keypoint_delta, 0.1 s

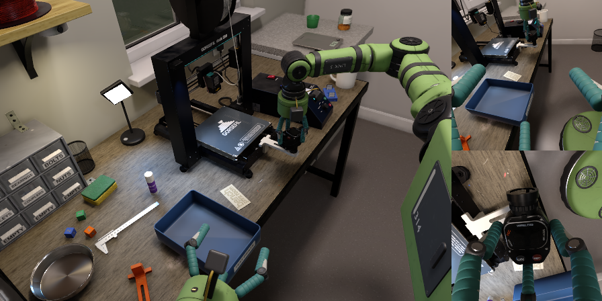R 152 617 762, 0 100 0, 89 0 -46, 63. L -24 466 289, 30 24 92, 93 -30 -22, 102. Camera 1511, -5 65 75, 100 7 0

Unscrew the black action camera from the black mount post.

R510500493496499443502501555 L500500500
